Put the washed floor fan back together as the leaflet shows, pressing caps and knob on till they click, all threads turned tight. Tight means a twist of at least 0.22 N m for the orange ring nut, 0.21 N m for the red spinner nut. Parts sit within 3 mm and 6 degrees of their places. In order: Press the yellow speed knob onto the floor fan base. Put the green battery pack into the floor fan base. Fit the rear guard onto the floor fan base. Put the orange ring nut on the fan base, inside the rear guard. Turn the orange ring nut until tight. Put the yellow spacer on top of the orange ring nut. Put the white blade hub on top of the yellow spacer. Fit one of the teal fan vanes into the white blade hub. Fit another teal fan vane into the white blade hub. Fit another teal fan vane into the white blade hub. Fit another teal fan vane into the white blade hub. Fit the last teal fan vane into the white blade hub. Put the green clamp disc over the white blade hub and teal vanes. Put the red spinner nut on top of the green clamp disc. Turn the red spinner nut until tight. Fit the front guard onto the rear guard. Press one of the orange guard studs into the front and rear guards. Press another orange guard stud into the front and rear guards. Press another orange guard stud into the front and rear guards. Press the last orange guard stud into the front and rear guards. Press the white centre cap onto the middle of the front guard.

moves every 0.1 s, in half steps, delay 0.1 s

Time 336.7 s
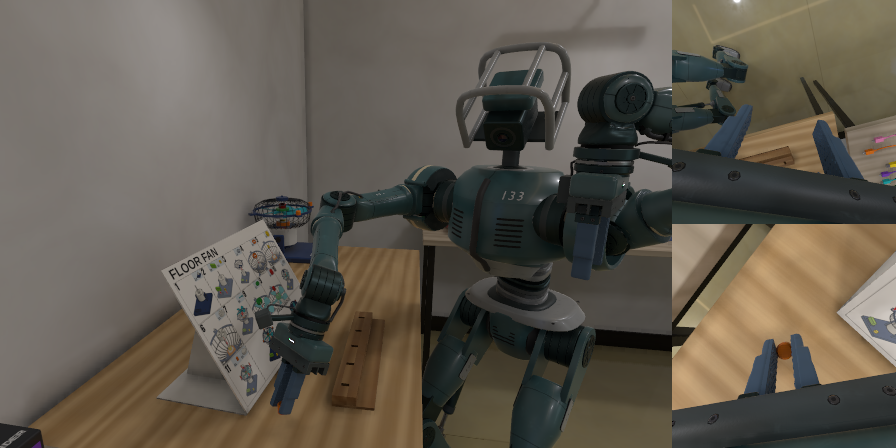C513 R475608402466590474440500580017e496540492 L584545379500600500433500426068e658507378

R484432609501548498500
R486432610503548499500
R488434611503548499500
R488434611503550499500
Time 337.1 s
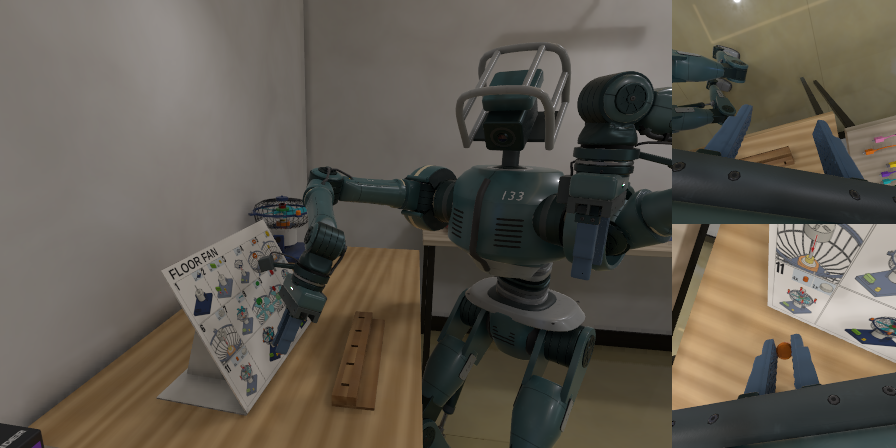C513 R473595422460590485467501594017e491531504 L584545379500600500433500426068e658507378

R488434611501550498500
R489434609501548498500
R488432611503548499500
R488432611503548499500
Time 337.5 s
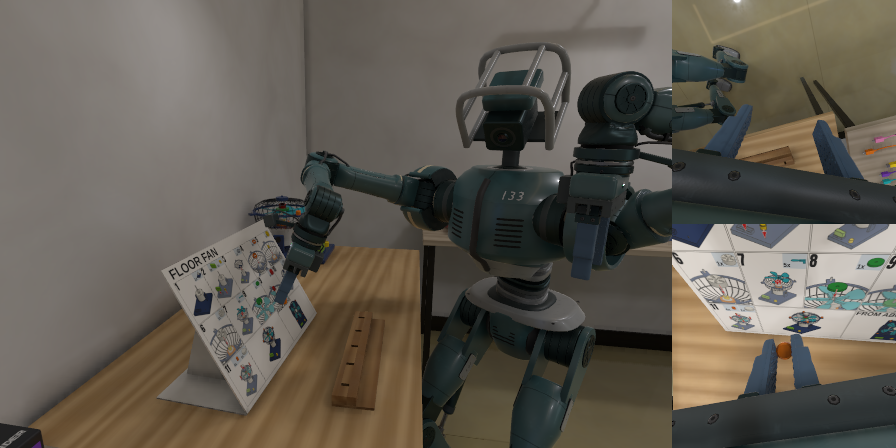C513 R470580446458591500502501600017e489523520 L584545379500600500433500426068e658507378

R491432610500550500500e508468571
R491432610500550500500
R492434608503548499500
R491432610503548499500e523466567
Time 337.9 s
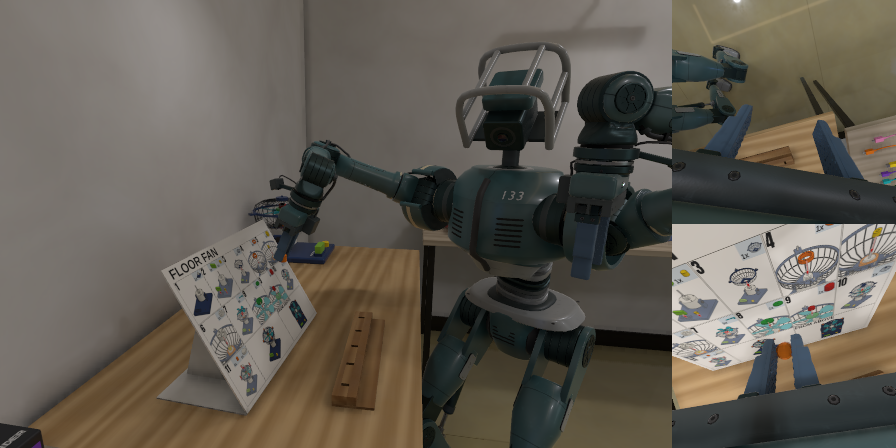C513 R468565469460591515537501593017e490517536 L584544379500600500433500426068e658507378

R491432610503548499500e534454567
R492432608500548500500e535460564
R492438602500546500500e532470556
R493450580501536498500e523482543
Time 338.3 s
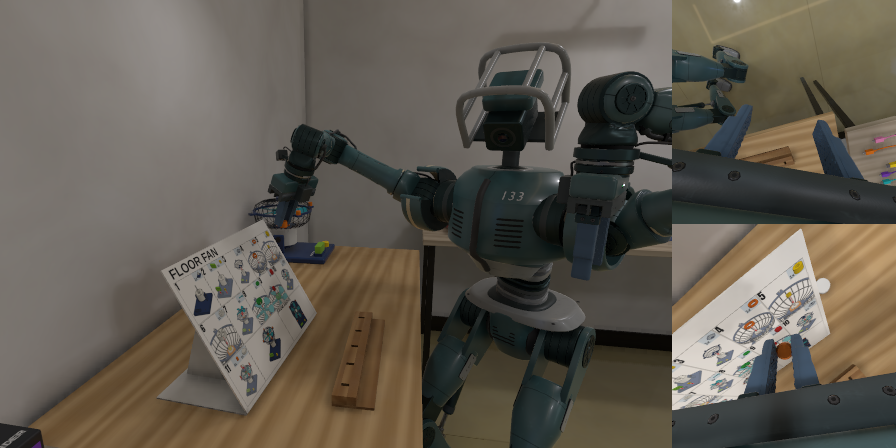C513 R466551492468591528567501575017e496510551 L584545379500600500433500426068e658508378

R495466555501524498500
R498482530503514499500
hold
hold
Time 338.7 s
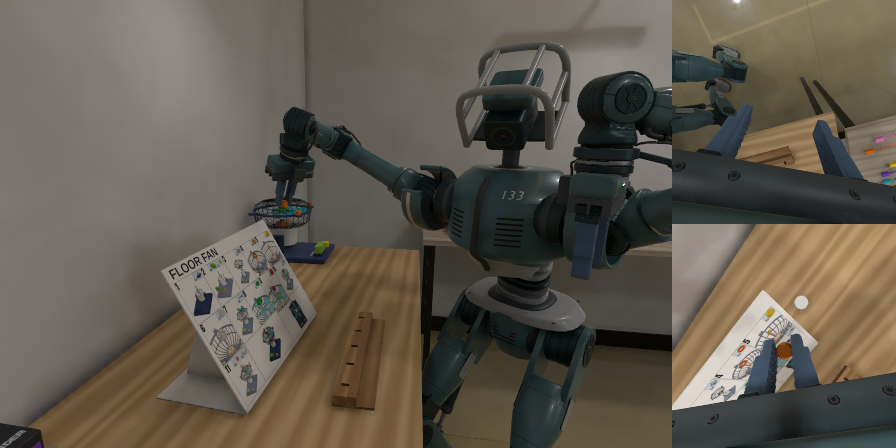C513 R466543505475591533580500560017e500508558 L584545379500600500433500426068e658507378

hold
hold
B497497500
B492493500
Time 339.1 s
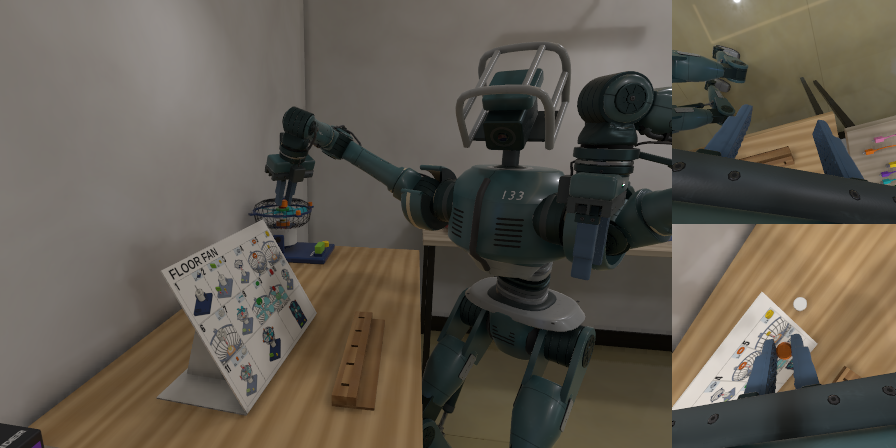C513 R466543505475591534580500560017e500507558 L584545379500600500433500426068e658507378

B486488499
B480482499
B475478498
B470474498
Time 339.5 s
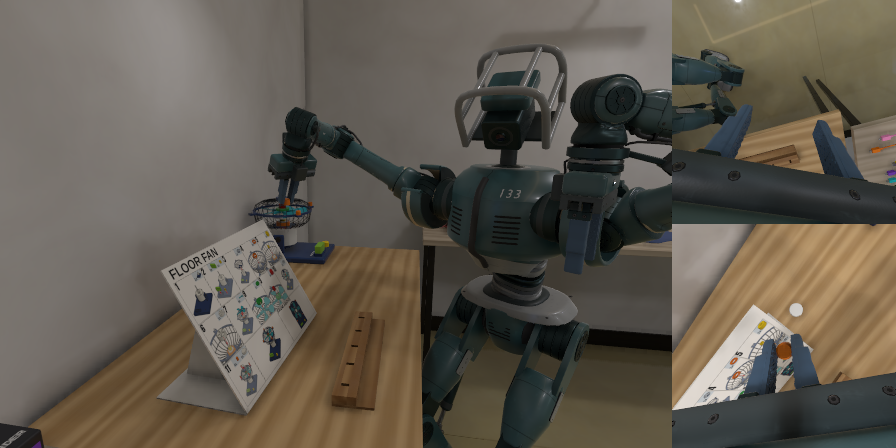C513 R467543513475591534580500559017e501507565 L585545386500600500433500426068e659507385

B466470498
B463467498
B461466498
B459464498
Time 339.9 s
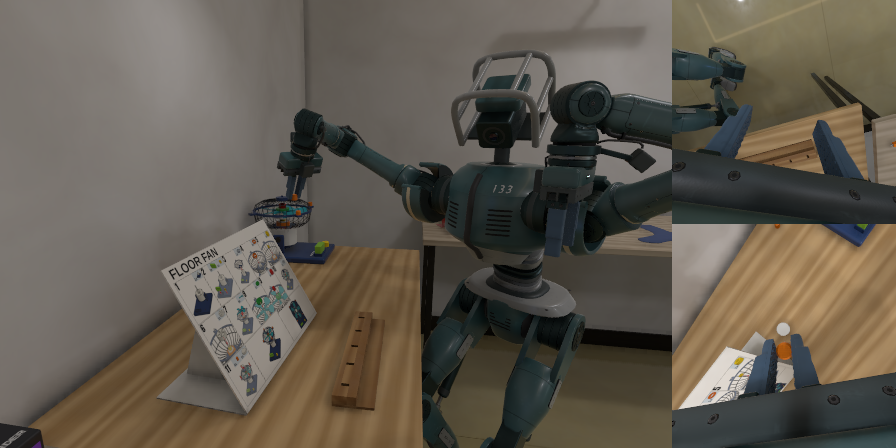C513 R470543532475591534581500559017e504507584 L587545405500600500433500426068e661507404

B458463498
B459463498
B460464498
B461465498
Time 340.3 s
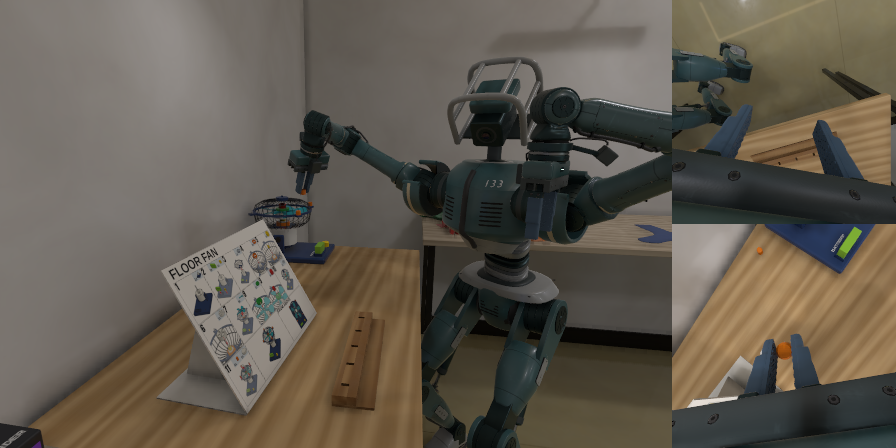C513 R474543557475591534581500558017e509507608 L591544428500600500432500427068e664507427

B463468498
B467471498
B470474498
B475478498
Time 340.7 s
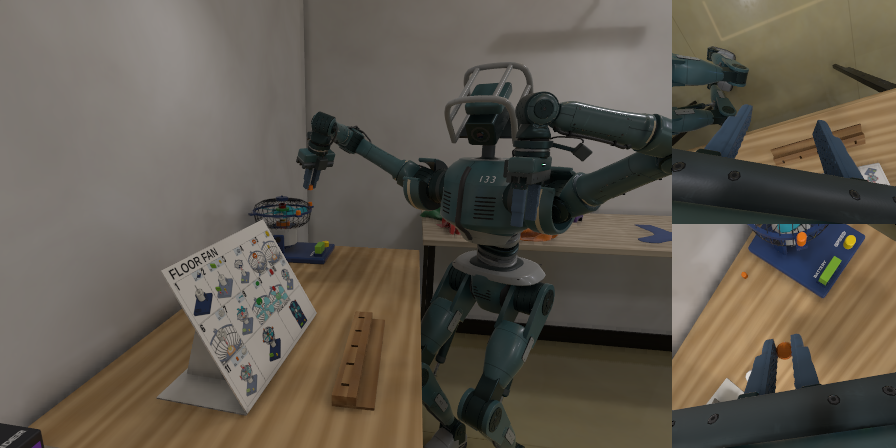C513 R478543579476591534581500558017e513507630 L594544450500600500432500427068e668507448

B481483499
B486488500
B492493500
B497497500
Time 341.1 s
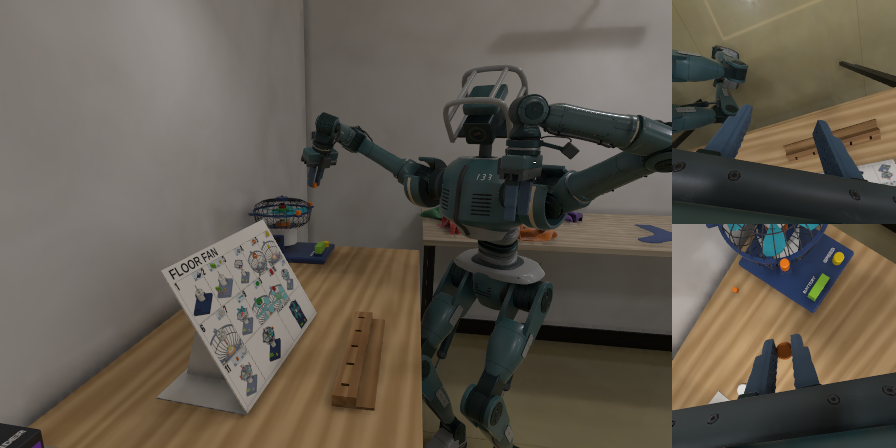C513 R481543591476591535582500558017e516507643 L596544462500600500431500427068e670507460

hold
hold
hold
hold
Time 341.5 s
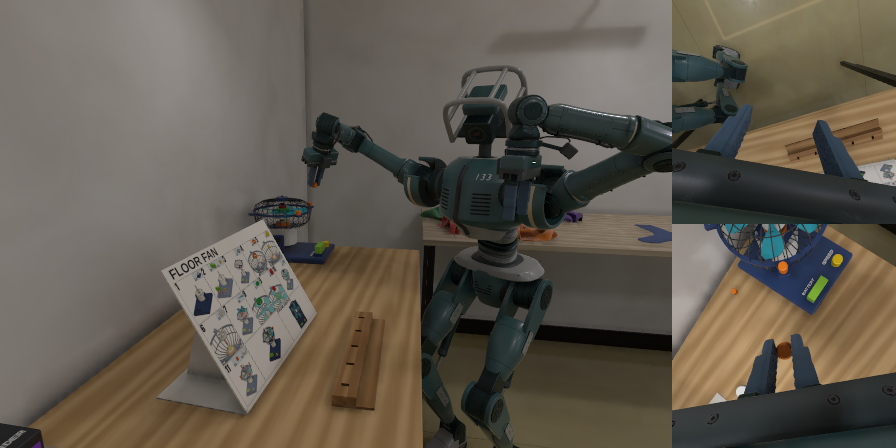C513 R481543592476591535582500558017e516507643 L596545462500600500431500427068e670507460

hold
R484504526
R465510554
R446514581
R437516597
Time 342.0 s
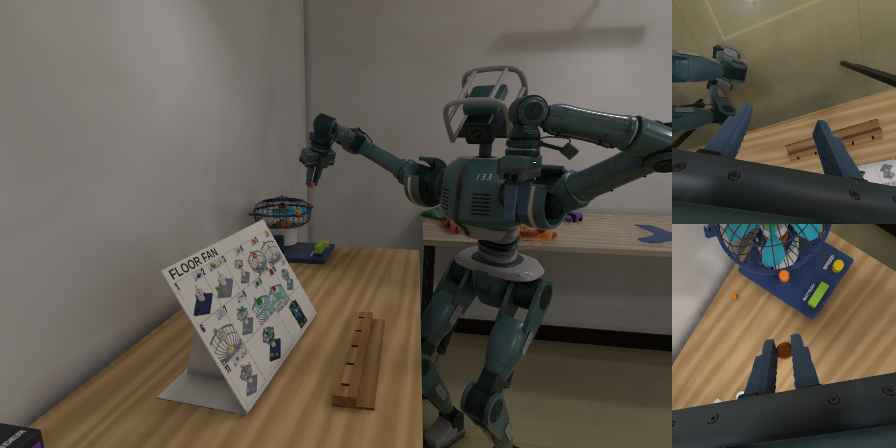C513 R477544597476591534582500558017e516510647 L596545462500600500431500427068e670507460

R434518604
R431520605e513538545
R431518605e514530537
R431518607
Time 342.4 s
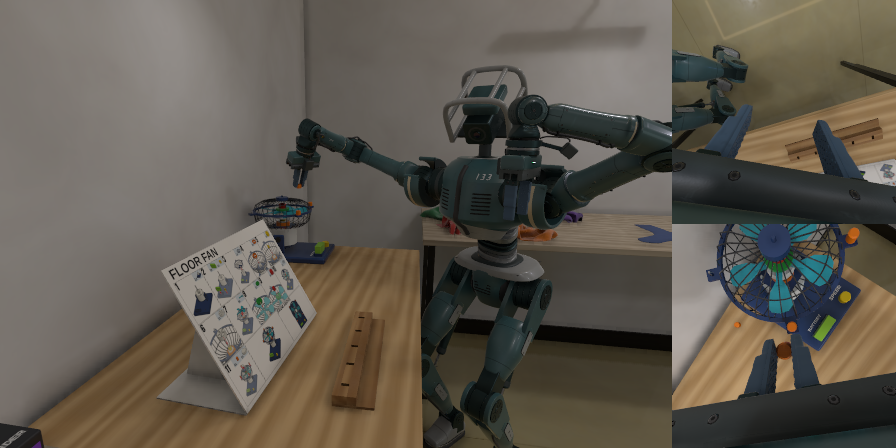C513 R463548619476591534582500558017e518520658 L596545462500600500431500427068e670507460

R431518605
R431518605
R431516605
R431516605
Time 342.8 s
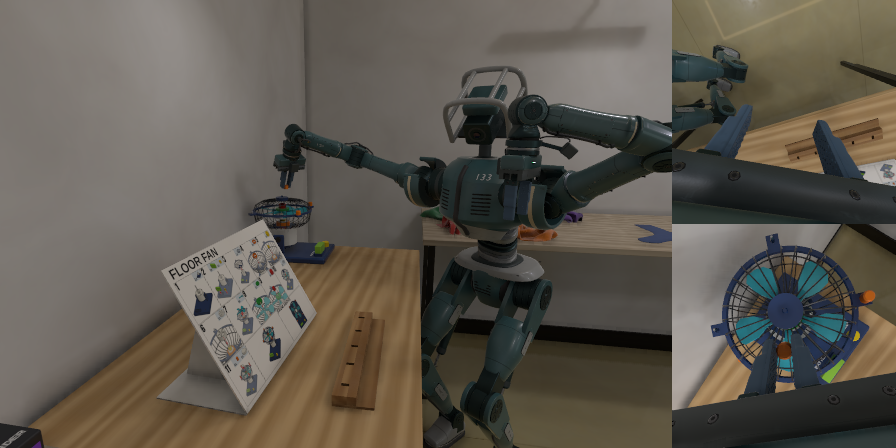C513 R448552642477591534582500558017e520526663 L596544462500600500431500427068e670507460

R431516605
R432516603e479502473
R438522591503500503500
R444530582
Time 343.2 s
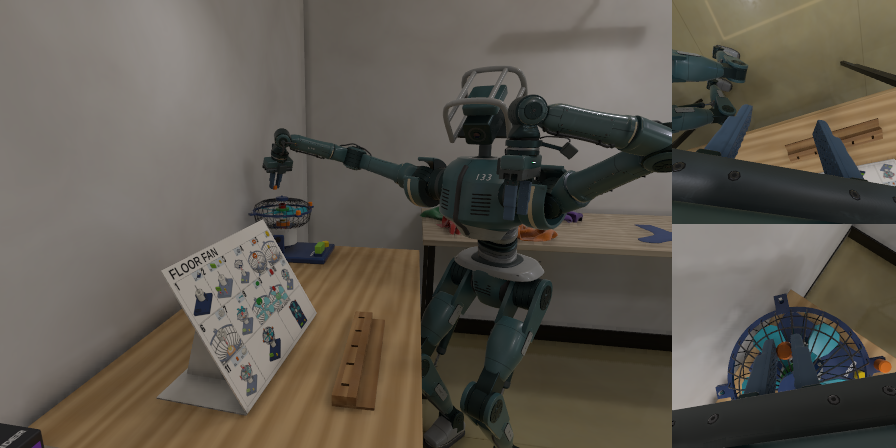C513 R434556664477591534582500558017e517526660 L596544462500600500431500427068e670507460

R458538560
R474552534
R487548514
R496526505
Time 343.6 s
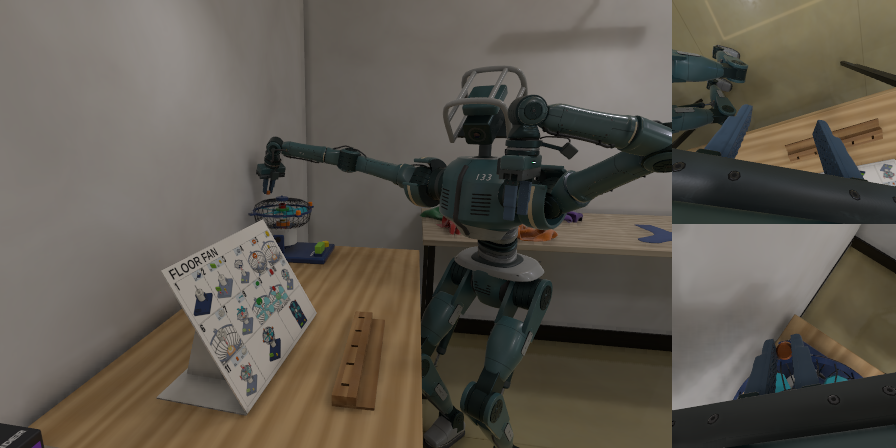C513 R425565678476591535582500557017e512528653 L596545462500600500431500427068e670507460

hold
R499498497
hold
hold
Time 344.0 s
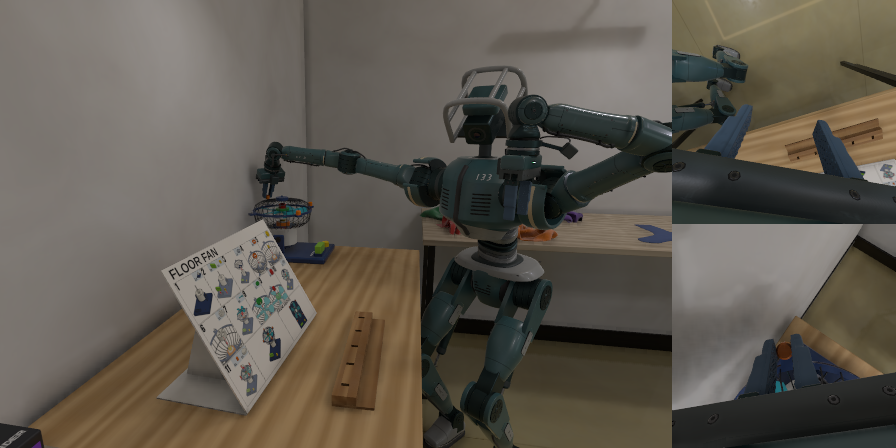C513 R424568678476591534582500557017e512530653 L596545462500600500431500427068e670507460

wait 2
R501502498
R502506496
R502508495
R503508493
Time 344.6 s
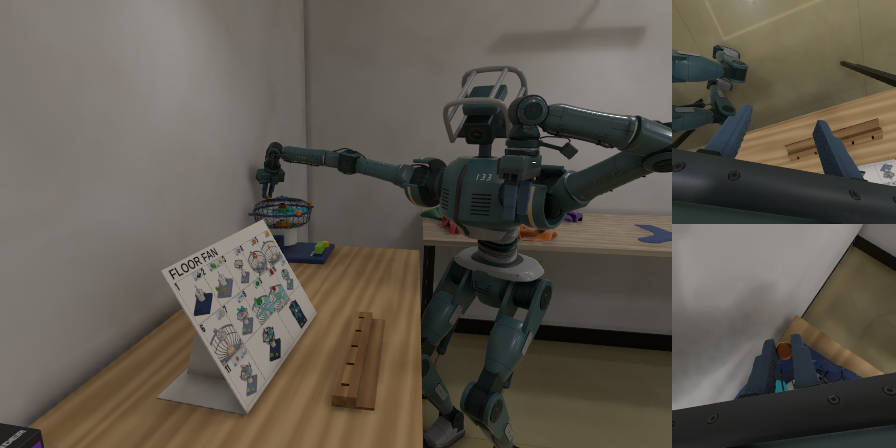C513 R425569678476591535582500557017e512530654 L596545462500600500431500427068e670507460

R503506493
R502508495498500499500
R502508496
R501510498
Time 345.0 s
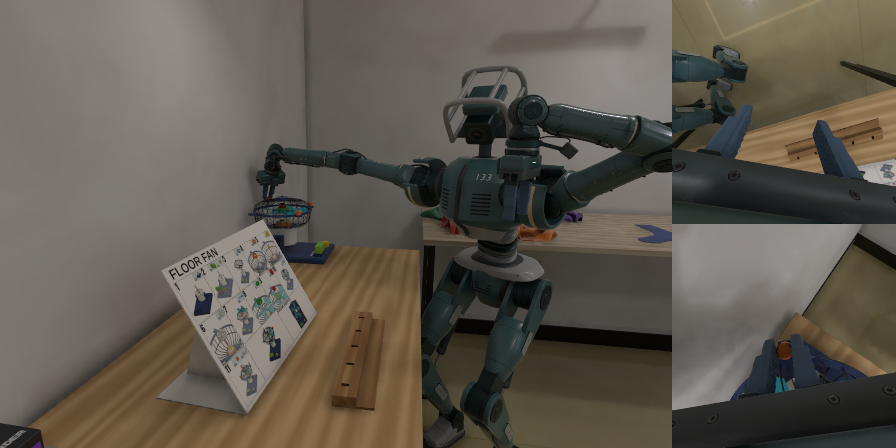C513 R425570676476591534582500557017e513531655 L596545462500600500431500427068e670507460

R501510498
R500510500
R500510500
R500512500
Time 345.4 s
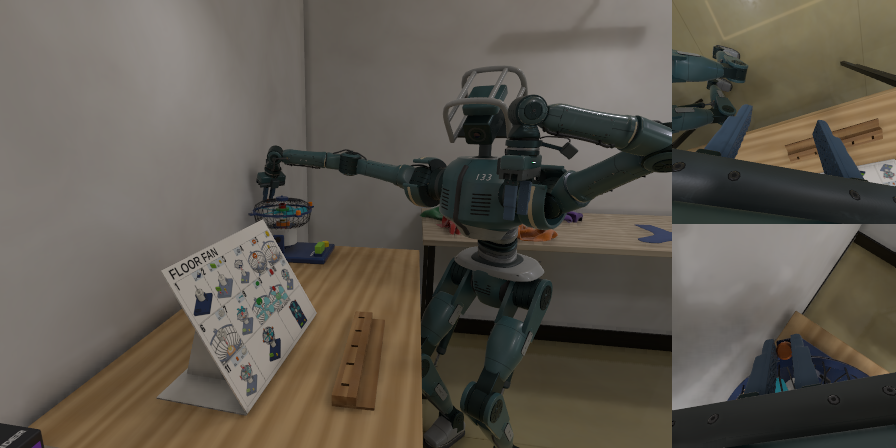C513 R425572676476591534582500557017e513531656 L596544462500600500431500427068e670507460

R500508500
hold
R500500500
hold
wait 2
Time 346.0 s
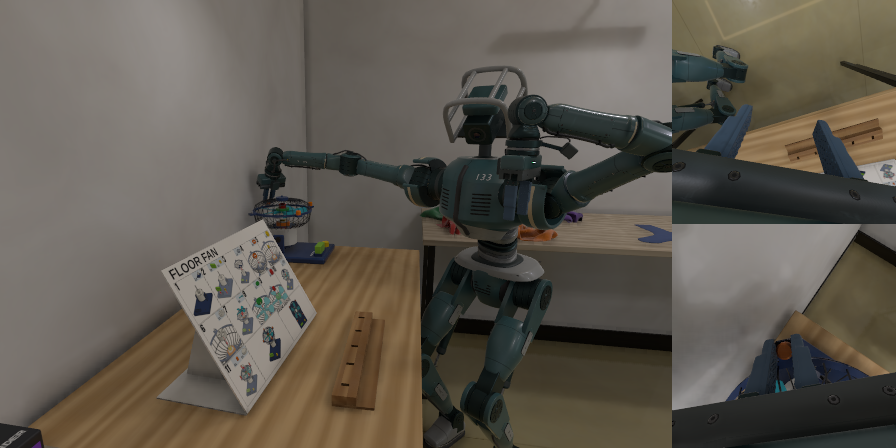C513 R425574676476591534582500557017e513532656 L596545462500600500431500427068e670507460

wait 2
R499502497
R499506497
R499510497
R498516499
R500520500
R500524500
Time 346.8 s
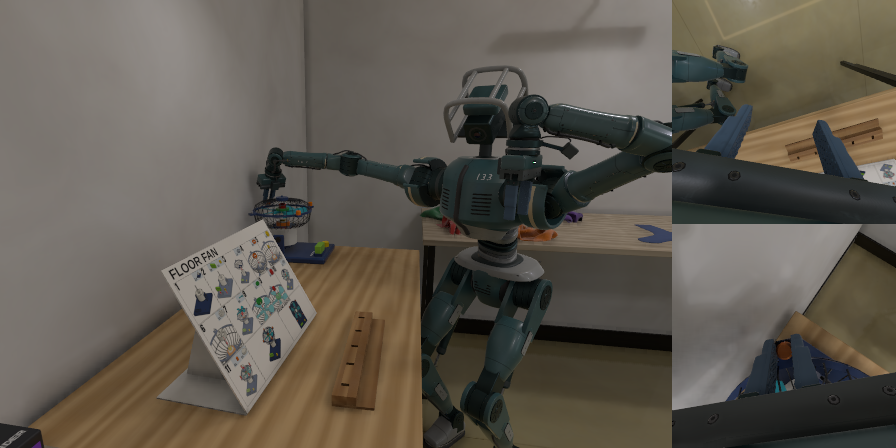C513 R425574676475590535582500557017e513532656 L596544462500600500431500427068e670507460

R499528497
R499532497
R498536499
R498538499
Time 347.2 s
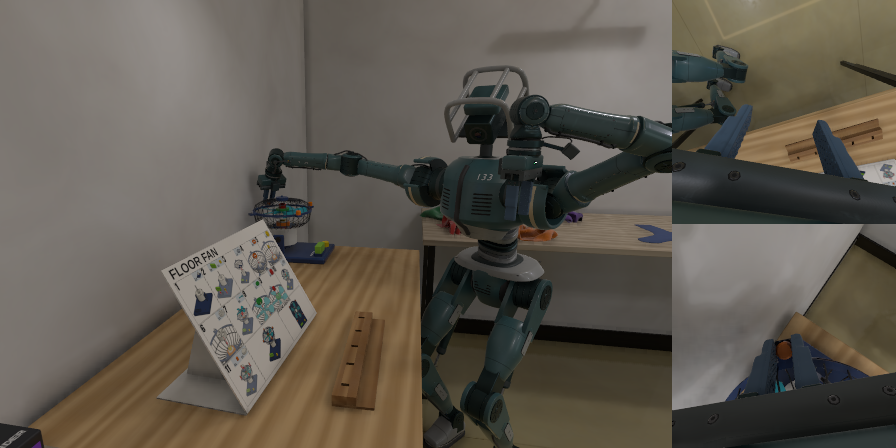C513 R426574676475590535582501557018e514533657 L597545462499600500431500427068e670507460

R498540499
R498546499
R496508500497500497500
hold
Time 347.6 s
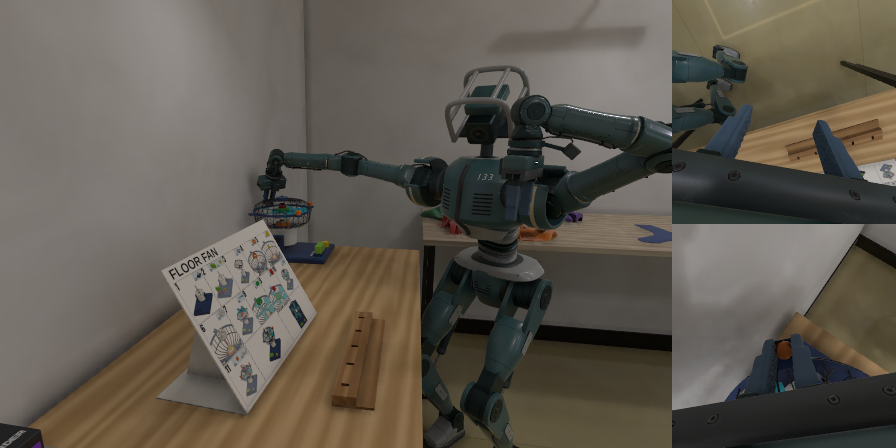C513 R426575676474590536582501557017e514533657 L597545462499600500431500427068e670507460

hold
hold
hold
hold
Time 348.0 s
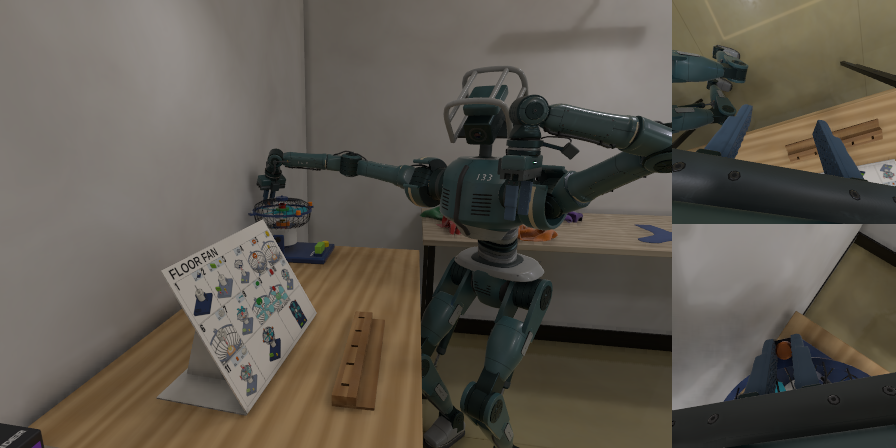C513 R425575676475590535582500557017e513533657 L596544462500600500432500427068e670507460

R499506497498500499500
R499502497
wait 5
R499500497
R499496497
hold
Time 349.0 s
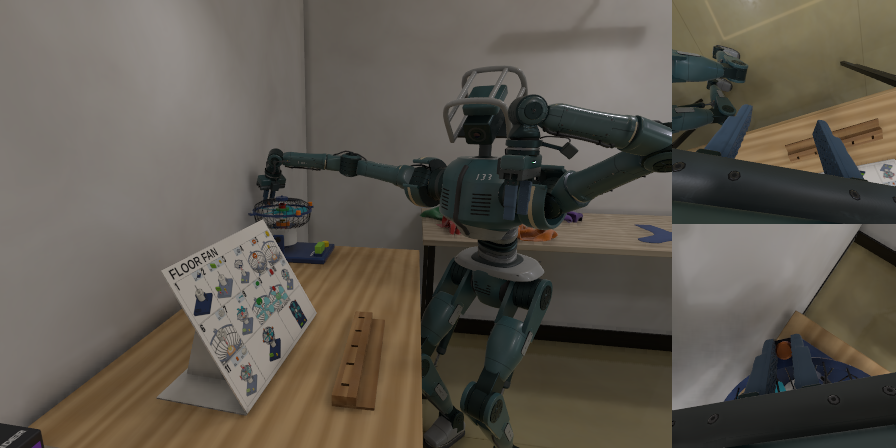C513 R425575676476591535582500557017e514533657 L596544462500600500431500427068e670507460

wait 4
R500500500
hold
L500502500
hold
R500500500500500500515
hold
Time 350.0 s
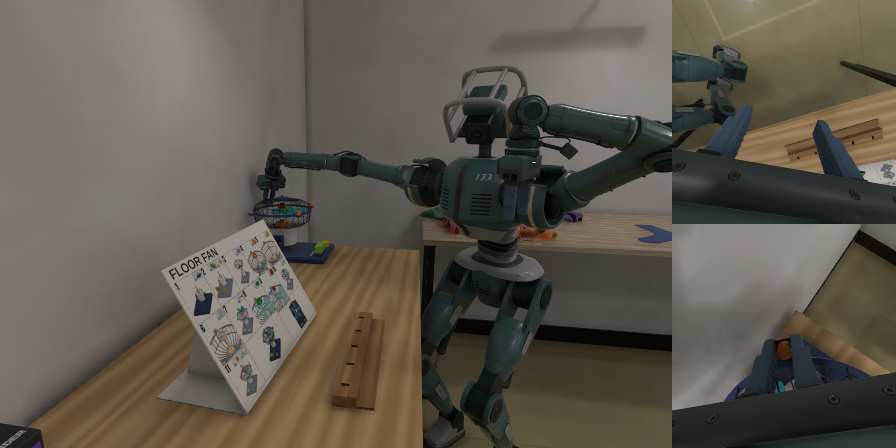C513 R425575676476591534582501557017e514533657 L596545462500600500431500427068e670507460

hold
hold
R501486498
R500452496
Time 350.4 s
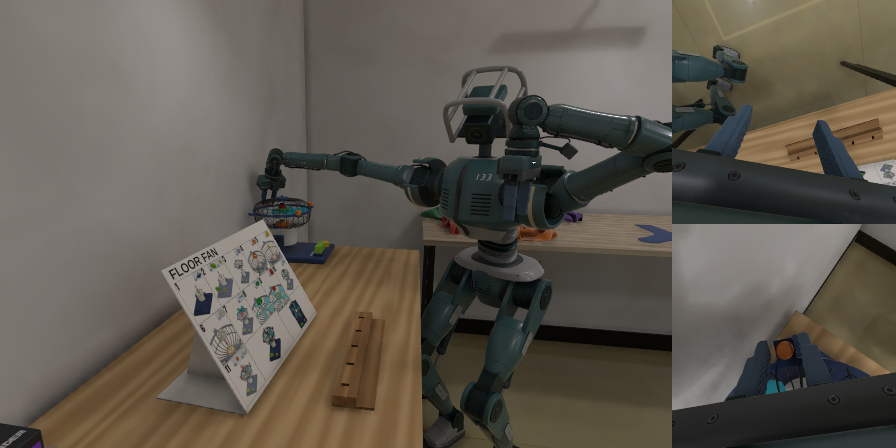C513 R425574676476591534582501557032e514532657 L596545462500600500431500427068e670507460

R498422479500498500508
R495416447
R492434415501496498500
R489470388501494498500
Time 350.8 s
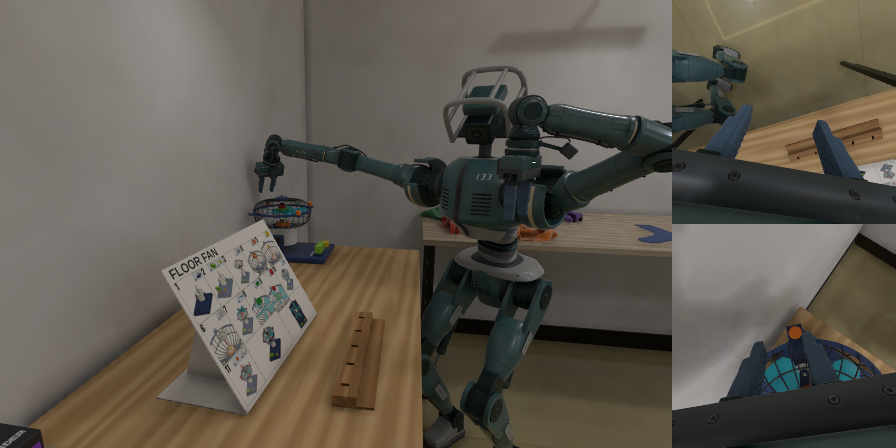C513 R425559668475591534581501558040e512527652 L596545462500600500431500427068e670507460

R489502377500492500500
R489518372500492500500
R489520372500492500500
R489520372500492500500
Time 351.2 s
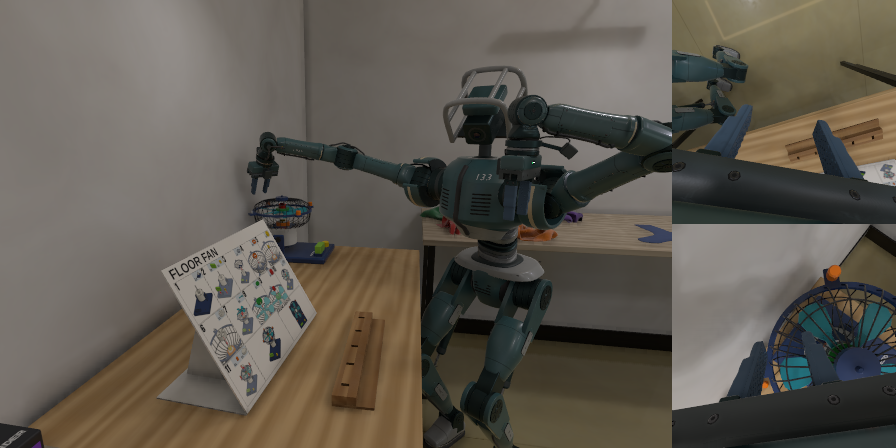C513 R422559642474591533578500563040e509524644 L596545462500600500431500427068e670507460

R490526375498492499500
R490538380498492499500
R491558397500494500500
R494582425500496500500
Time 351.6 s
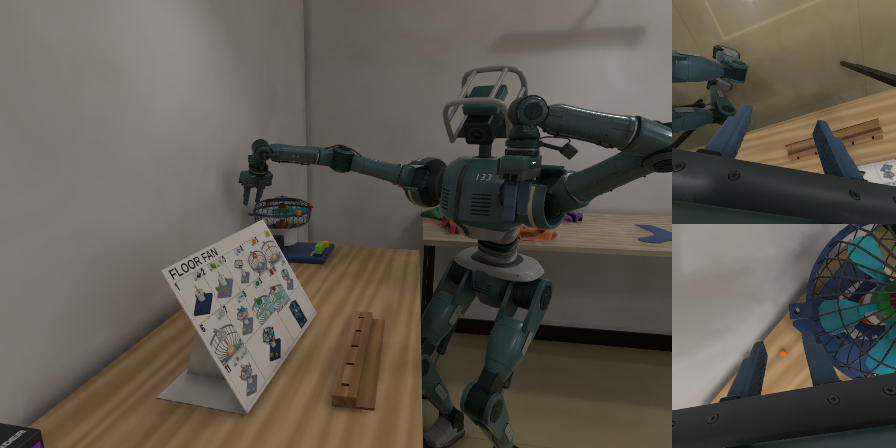C513 R420566615472591531574500567040e504525630 L596545462500600500431500427068e670507460

R496596455499496502500
R498598479
R500594496e493530501
R500592500
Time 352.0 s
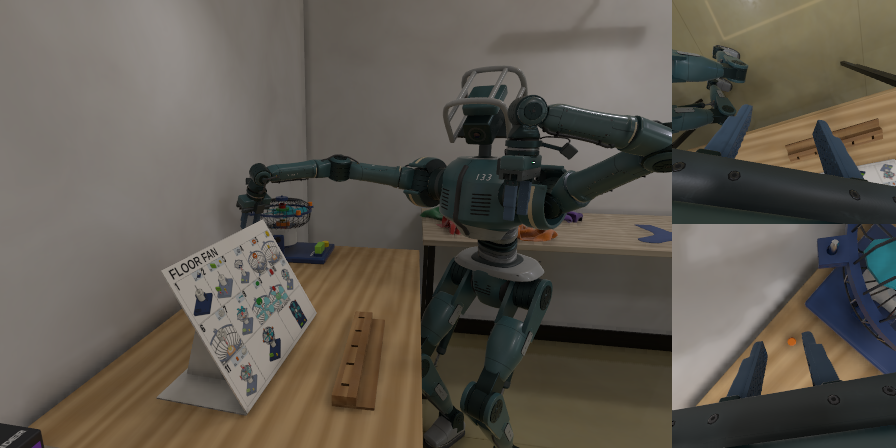C513 R420586607471591531573500568040e502533625 L596545462500600500431500427068e670507460

R500590500
R499590502
R500586500
R500574500
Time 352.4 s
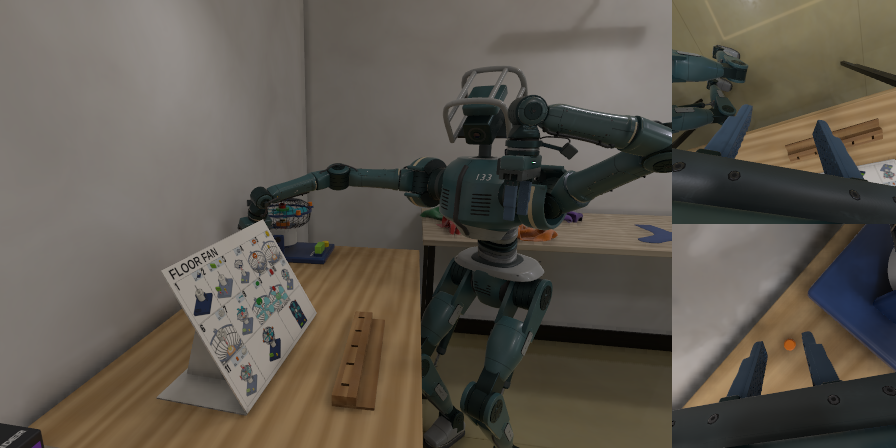C513 R419606607471591531573500568040e501541624 L596545462500600500431500427068e670507460

R500554500
R500526500
hold
hold
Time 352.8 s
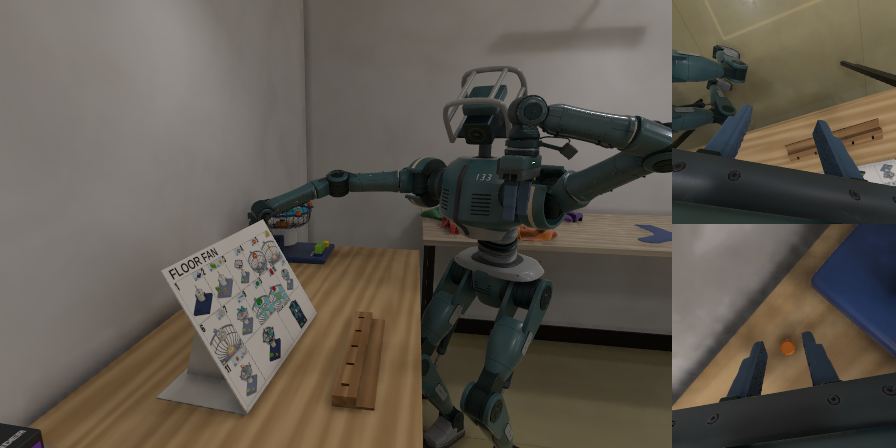C513 R420615607471591531573500568040e501547621 L596545462500600500431500427068e670507460

R500500500
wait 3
R502502501500500500492
R502506501
R501508503
R499510502
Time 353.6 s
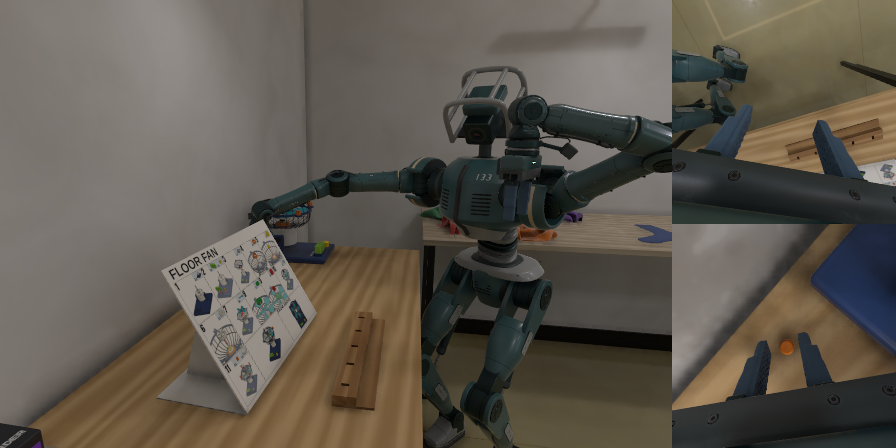C513 R420616607471591531573500568032e501547622 L596545462500600500431500427068e670507460

R500512500
R501512498
R500510500
R500510500
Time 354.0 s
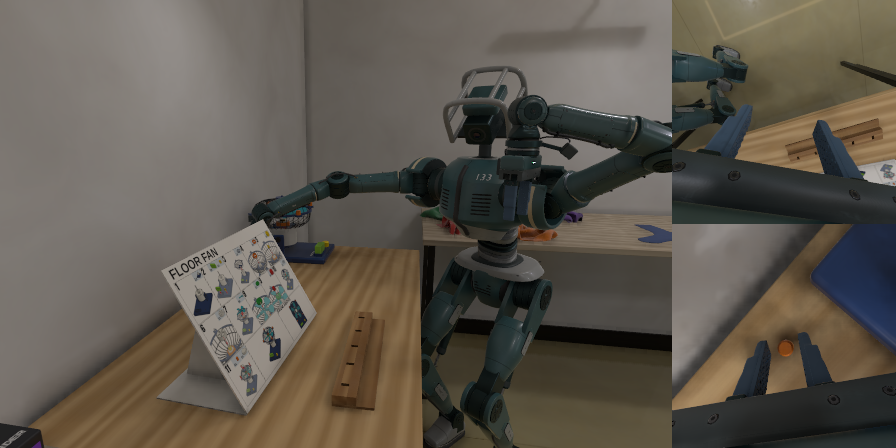C513 R420619607471591531573500568032e501548621 L596545462500600500431500427068e670507460

R500510500
R500510500
R500510500
R500512500
